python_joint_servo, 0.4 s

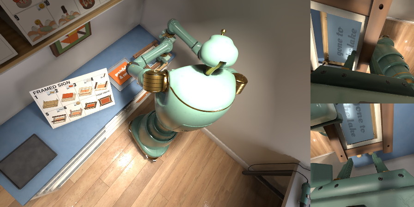R joints 70 -8 -58 50 88 -120 -42, 550 26 913, 0 -1 -100, 75 66 0, 58. L joints 46 16 -56 99 94 -136 63, 423 71 856, -1 -1 -100, -75 -66 1, 38. Torso joints 348. Base. Camera -344 468 1986, 34 -26 -90, -10 -96 24
right.servo_j([1.223, -0.146, -1.014, 0.870, 1.530, -2.095, -0.740])
right.gripper.move(0.058)
left.servo_j([0.795, 0.284, -0.972, 1.732, 1.643, -2.379, 1.093])
left.gripper.move(0.038)
torso.move(0.348)
base.move(0.000, 0.000, 0.000)

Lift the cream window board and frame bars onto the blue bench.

right.servo_j([1.224, -0.145, -1.013, 0.872, 1.532, -2.098, -0.738])
left.servo_j([0.803, 0.293, -0.903, 1.664, 1.614, -2.367, 0.982])
left.gripper.move(0.000)
base.move(0.000, 0.000, -0.001)
